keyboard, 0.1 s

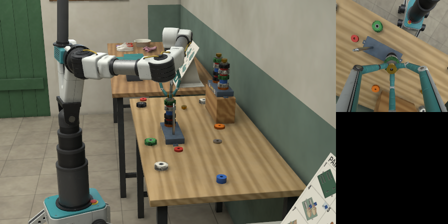R 11 727 2229, 0 100 0, -9 0 100, 23, tips 0 -19 198, 15 9 198, -14 9 199. Base. Camera 917, 0 34 94, 100 0 0

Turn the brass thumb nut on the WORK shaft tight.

> q2 x14 thumb 0 -7 2 index 9 5 3 middle -8 7 3
